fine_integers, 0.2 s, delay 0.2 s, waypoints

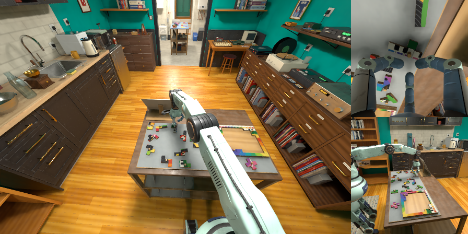R 660 228 879, -1 0 -100, 97 -25 -1, 26, tips 0 -21 133, 18 11 133, -18 11 133. Base. Camera 50 213 1563, 70 2 -72, 3 -100 0
65986,22833,87890,-24872,-19169,130,2574,0,-2095,13293,1806,1078,13300,-1768,1062,13268,0,0,0

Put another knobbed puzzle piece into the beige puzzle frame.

65967,22929,85371,-24922,-19071,100,2636,0,-2144,13204,1855,1088,13208,-1838,1081,13187,3,-8,0
